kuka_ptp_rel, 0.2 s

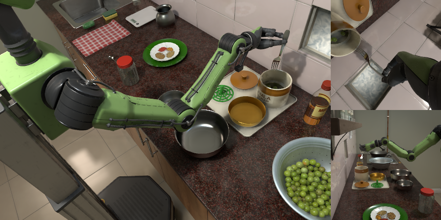R joints 42 11 82 -52 -90, 763 -320 304, 68 -72 -13, 67 68 -29, 0, tips 14 40 124, 21 52 126, 2 49 124, -10 38 59. Torso joints 769. Base. Camera -9 -661 894, 36 55 -76, 73 -67 -15

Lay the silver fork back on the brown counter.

PTP_REL {A1 5.43, A2 -1.27, A3 -2.61, A4 -14.72, A5 2.39}
